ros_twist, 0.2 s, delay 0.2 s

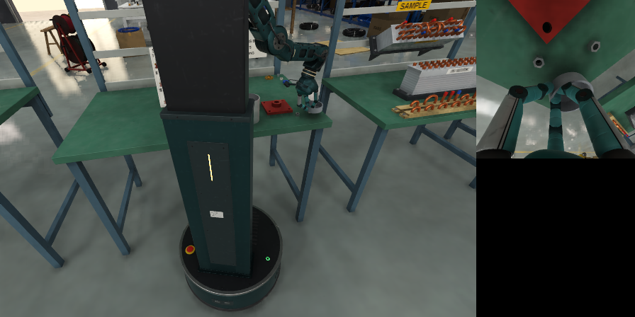R 372 -336 825, 17 -22 -96, 58 -76 28, 0, tips 0 -12 151, 5 3 153, -5 3 153. Base. Camera -685 -167 1328, 78 13 -62, 14 -99 -3

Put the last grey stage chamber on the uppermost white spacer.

twist: {linear: {x: 0.000, y: 0.000, z: 0.000}, angular: {x: 0.00, y: 0.00, z: 0.00}}
gripper: {position: 0.018}
thumb: {thumb_x: 0.000, thumb_y: 0.000, thumb_z: 0.000}
index: {index_x: 0.000, index_y: 0.000, index_z: 0.000}
middle: {middle_x: 0.000, middle_y: 0.000, middle_z: 0.000}
cmd_vel: {linear: {x: 0.000, y: 0.000}, angular: {z: 0.00}}
